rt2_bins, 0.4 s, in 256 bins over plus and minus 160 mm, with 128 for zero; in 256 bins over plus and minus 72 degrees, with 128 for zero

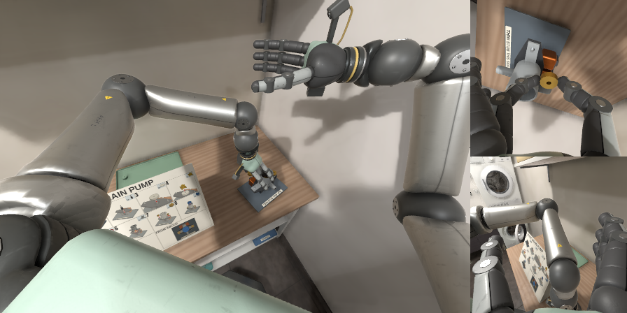R 474 86 603, -23 97 -7, 97 23 -2, 126, tips 0 -75 145, 23 74 147, 0 74 147, -23 74 147. L 536 93 166, 20 -7 -98, 35 94 0, 21, tips 0 21 145, 23 -91 138, 0 -18 147, -23 -90 139. Base. Camera 130 25 740, 62 21 -76, 32 -95 0

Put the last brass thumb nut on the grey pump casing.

0 128 127 128 128 128 128 0 128 128 128 128 128 128 128 128 128 128 128 128 116 104 99 128 128 126 243 128 128 128 128 128 128 128 128 128 128 128 128 128 128 128
